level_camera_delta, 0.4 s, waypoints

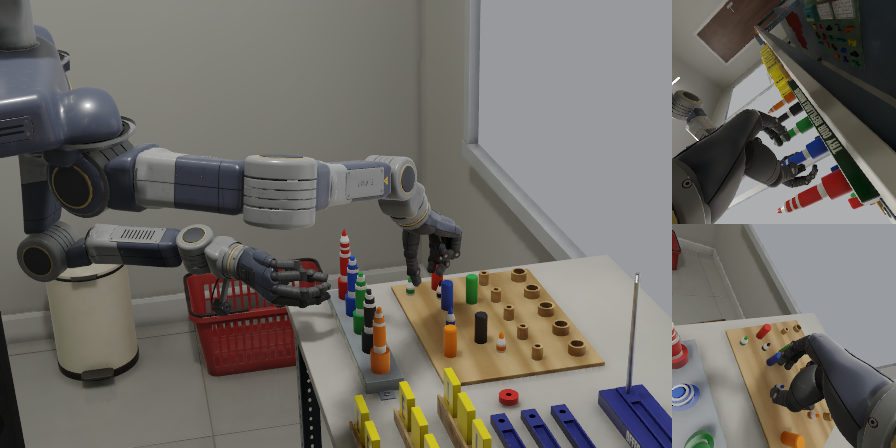R 119 813 1614, 0 100 -1, 66 1 75, 36, tips 15 21 124, 23 72 125, 7 72 126, -10 40 66, -22 39 59. L -57 833 1620, 100 6 8, -8 0 100, 34, tips 15 -22 124, 24 -71 125, 6 -71 125, -10 -40 66, -22 -39 59. Base. Camera 905, -2 41 91, 100 4 0

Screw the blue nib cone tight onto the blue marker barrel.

R538538478501465500500t500501500i500500500m500500500r500500500l500500500 L500500500t500500500i500500500m500500500r500500500l500500500 B500500500
